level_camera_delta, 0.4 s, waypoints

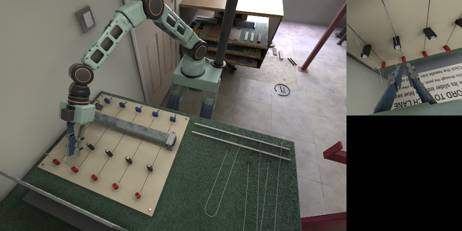R -375 556 283, -23 76 -61, 94 0 -34, 16. Base. Camera 644, -2 78 62, 100 2 0

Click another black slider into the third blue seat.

R543483504505501498509 B500500500
